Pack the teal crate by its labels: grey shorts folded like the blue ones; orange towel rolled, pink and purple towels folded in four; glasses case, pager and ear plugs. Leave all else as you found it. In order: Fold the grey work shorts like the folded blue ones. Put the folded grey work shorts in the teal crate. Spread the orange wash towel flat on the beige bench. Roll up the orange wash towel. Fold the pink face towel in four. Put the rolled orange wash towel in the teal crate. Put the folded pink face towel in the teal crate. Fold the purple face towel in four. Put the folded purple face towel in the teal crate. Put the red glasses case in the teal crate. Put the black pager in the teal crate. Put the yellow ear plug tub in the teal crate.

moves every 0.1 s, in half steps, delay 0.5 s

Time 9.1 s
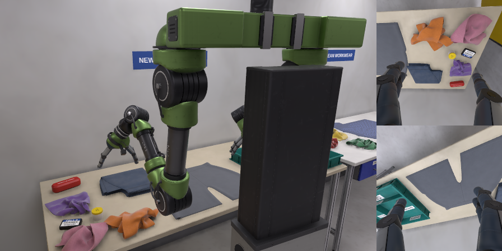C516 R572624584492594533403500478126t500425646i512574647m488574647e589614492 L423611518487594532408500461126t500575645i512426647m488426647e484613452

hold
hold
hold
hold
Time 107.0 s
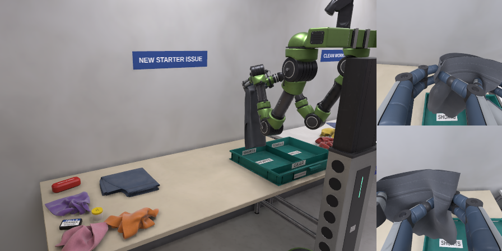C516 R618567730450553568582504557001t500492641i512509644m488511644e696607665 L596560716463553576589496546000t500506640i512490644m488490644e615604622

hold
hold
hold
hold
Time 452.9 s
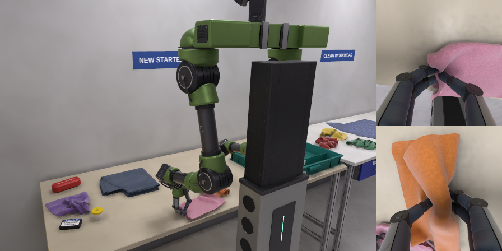C516 R527693632475596485582529549014t500485644i512516645m488515645e590613576 L491694551512599492579495561000t500507642i512491645m488492645e521612480

L514468510
L518468513496500508500
L520468513
L520468513500498504500
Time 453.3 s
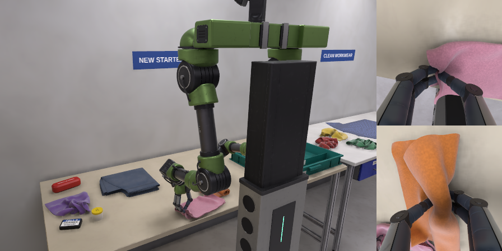C516 R527693631475596485582529549014t500485644i512516645m488515645e590613576 L491690551501599483580510560000t500506642i512491645m488492645e518612477

L520470511500498504500
L514478506
hold
hold
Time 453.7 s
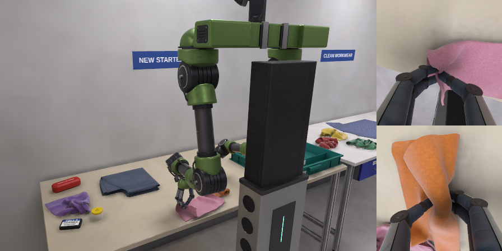C516 R527693632475596485582529549014t500485644i512516645m488515645e590613576 L493686553495598479579517559000t500506642i512491645m488492645e516612476

hold
hold
hold
L494506498502500498500
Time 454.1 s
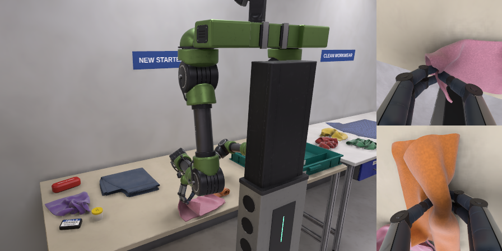C516 R527693631475596485582529549014t500485644i512516645m488515645e590613576 L496681555493597479578519559000t500506642i512491645m488492645e514612475

L486514496504500496500
L478518493504500494500
L476520491504500494500
L474522491506502494500
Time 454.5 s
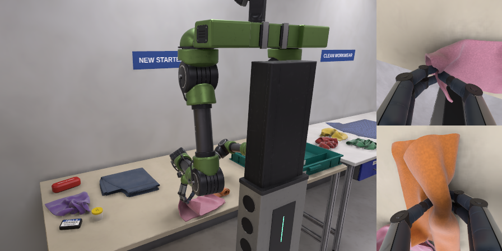C516 R527693632475596485582529549014t500485644i512516645m488515645e590613576 L496681555493597479578519560000t500506642i512491645m488492645e514612475

L474522491506502494500
L474520493506502494500
L474520493508500492500
L474520493508500492500
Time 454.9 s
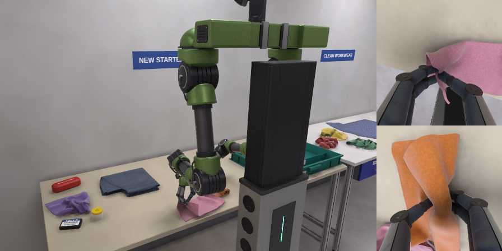C516 R527693631475596485582529549014t500485644i512516645m488515645e590613576 L494683554495598481579516560000t500506642i512491645m488492645e515612475

L474520493510500492500
L474520493508500492500
L476520493508500492500
L482518495
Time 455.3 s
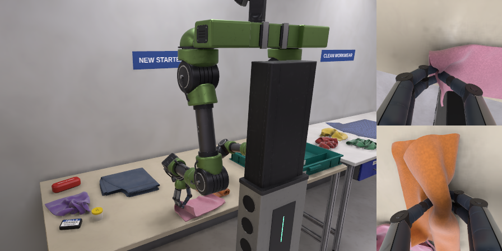C516 R527693632475596485582529549014t500485644i512516645m488515645e590613576 L489687553499599484580510560000t500506642i512491645m488492645e518612478

L490516498
hold
hold
hold
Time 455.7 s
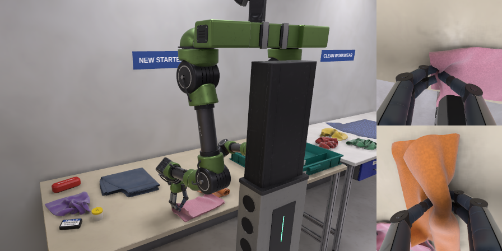C516 R527693632475596485582529549014t500485644i512516645m488515645e590613576 L485690552503599489580504560000t500506642i512491645m488492645e519612481

hold
L502498494504498496500
L502496490508498492500t500492496i500507497m500507497
L503494484510498488500t500503501i500499500m500498500
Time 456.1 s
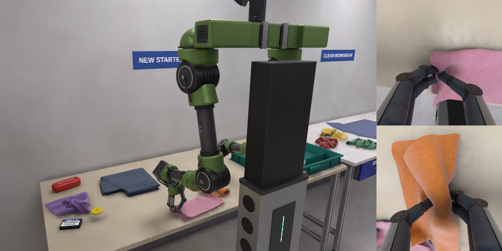C516 R527693632475596485582529549014t500485644i512516645m488515645e590613576 L484693552505599491580502560000t500506642i512491645m488492645e520613483

L503492484508498488500t500511503i500493502m500492502
L502490488508498490500t500519503i500485502m500484502
L504490494t500512503i500492502m500491502
L506488500504500496500t500512501i500489501m500489501
L506488502504500498500t500504500i500496500m500496500
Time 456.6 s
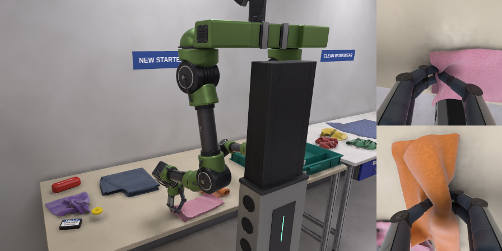C516 R527693632475596485582529549014t500485644i512516645m488515645e590613576 L484692551509599494579497561000t500507642i512490645m488492645e521613483

L506486502504500498500t500510500i500489500m500489500
L506488502504500498500t500513500i500487500m500486500
Lt500511500
hold
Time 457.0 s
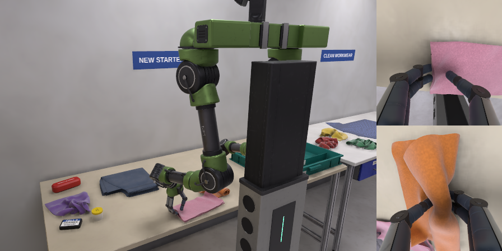C516 R527693631475596485582529549014t500485644i512516645m488515645e590613576 L484691550513599498579491561027t500523646i512479647m488479647e523612483

L502498498
hold
hold
hold
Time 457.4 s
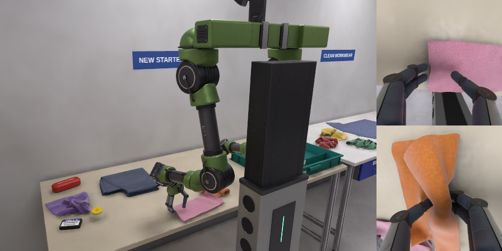C516 R527693632475596485582529549014t500485644i512516645m488515645e590613576 L485689551514599499579489561049t500534646i512468647m488468647e523612483

L498508494500496500500t500499500i500501500m500501500
L496518488498494502500t500496499i500504499m500504499
L496528488498494502500t500499500i500501500m500501500
L498532494t500494499i500505499m500504499
L502526500t500497500i500503500m500503500
L506516504t500495500i500504500m500504500
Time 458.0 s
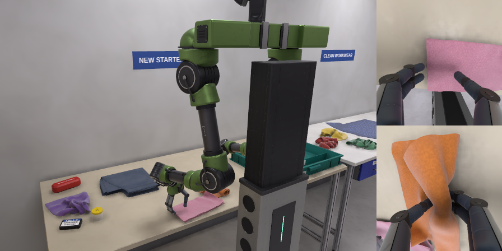C516 R527693632475596485582529549014t500485644i512516645m488515645e590613576 L485689551514599500578489561057t500538646i512464647m488463647e524612483

L510506504502500498500t500489498i500509499m500509499
L512504504t500487497i500510498m500510498
L512504504504498496500t500482495i500516497m500515497
L510502506504498496500t500482494i500516496m500515496
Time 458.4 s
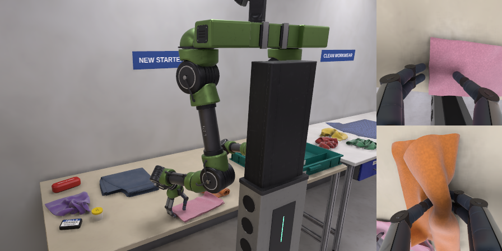C516 R527693631475596485582529549014t500485644i512516645m488515645e590613576 L485694550513599499577490563048t500533645i512468646m488467646e524612483

L508500504504500496500t500486495i500514497m500513497
L508500504504500496500t500490497i500511498m500511498
L508500504t500493499i500508499m500509499
L508498504t500492498i500508498m500508498
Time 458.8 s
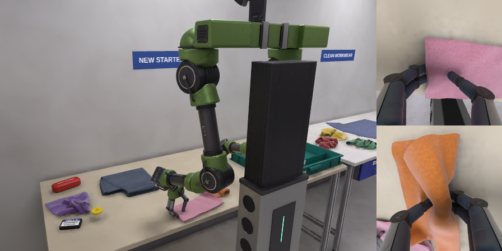C516 R527693631475596485582529549014t500485644i512516645m488515645e590613576 L486694551514599500577489563030t500522643i512476645m488475645e523612483

L506498504t500491497i500509497m500508497
L506498502t500490497i500510497m500509497
Lt500491497
Lm500508498
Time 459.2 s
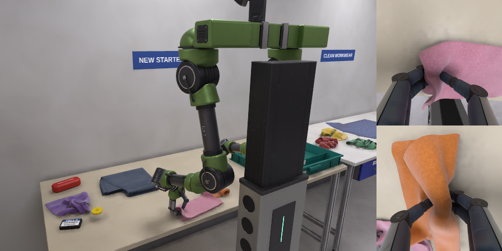C516 R527693632475596485582529549014t500485644i512516645m488515645e590613576 L487695552516599502576486563004t500509639i512488643m488488643e523612483

L502500500t500493498i500508498m500507498
Lt500492497i500509497m500508497
Lt500489495i500512495m500511496
Lt500488495i500513495m500512496
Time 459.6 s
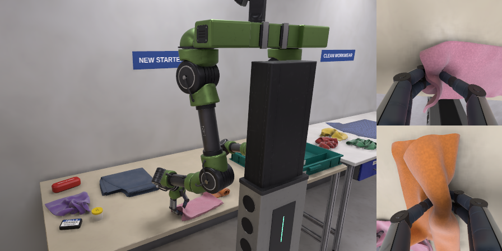C516 R527693631475596485582529549014t500485644i512516645m488515645e590613576 L488694552516599502576486563003t500509641i512488644m488489644e523612483

hold
Lt500487494
Li500513495m500512495
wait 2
L504490500494500506500
L506478502488500512500
L508470504483500517500
L508466506481502519500
L512466508483500517500i500513494m500512495
